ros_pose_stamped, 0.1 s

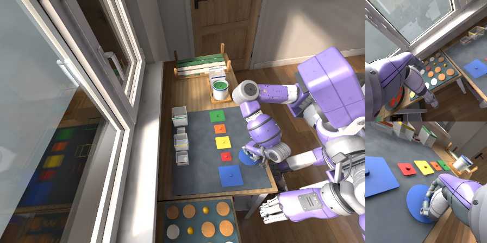R 363 -58 12, 2 -3 -100, 51 -86 3, 4, tips 18 33 106, 19 59 108, 6 44 69, -10 40 61. L 407 271 338, 0 0 -100, -100 0 0, 96, tips 15 12 123, 21 -106 124, 4 -106 125, -13 -107 122. Base. Camera 626 380 915, 8 -63 -77, -99 5 -13
right_pose: {position: {x: 0.3629, y: -0.0576, z: 0.0117}, orientation: {x: 0.965, y: 0.262, z: 0.004, w: 0.016}}
right_gripper: {position: 0.0036}
right_thumb: {thumb_x: 0.0180, thumb_y: 0.0331, thumb_z: 0.1060}
right_index: {index_x: 0.0185, index_y: 0.0593, index_z: 0.1080}
right_middle: {middle_x: 0.0064, middle_y: 0.0440, middle_z: 0.0686}
right_ring: {ring_x: -0.0099, ring_y: 0.0405, ring_z: 0.0606}
left_pose: {position: {x: 0.4066, y: 0.2714, z: 0.3382}, orientation: {x: 0.708, y: -0.706, z: 0.000, w: 0.000}}
left_gripper: {position: 0.0960}
left_thumb: {thumb_x: 0.0151, thumb_y: 0.0120, thumb_z: 0.1231}
left_index: {index_x: 0.0211, index_y: -0.1057, index_z: 0.1242}
left_middle: {middle_x: 0.0040, middle_y: -0.1062, middle_z: 0.1253}
left_ring: {ring_x: -0.0125, ring_y: -0.1069, ring_z: 0.1215}
base: {forward: 0.0000, left: 0.0000, turn_left: 0.000}

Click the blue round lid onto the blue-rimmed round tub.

right_pose: {position: {x: 0.3653, y: -0.0756, z: 0.0240}, orientation: {x: 0.966, y: 0.258, z: 0.004, w: 0.016}}
right_gripper: {position: 0.0000}
right_thumb: {thumb_x: 0.0185, thumb_y: 0.0376, thumb_z: 0.1035}
right_index: {index_x: 0.0193, index_y: 0.0541, index_z: 0.1055}
right_middle: {middle_x: 0.0064, middle_y: 0.0441, middle_z: 0.0662}
right_ring: {ring_x: -0.0099, ring_y: 0.0410, ring_z: 0.0579}
left_pose: {position: {x: 0.4067, y: 0.2710, z: 0.3383}, orientation: {x: 0.708, y: -0.706, z: 0.000, w: 0.000}}
base: {forward: 0.0002, left: 0.0001, turn_left: 0.000}
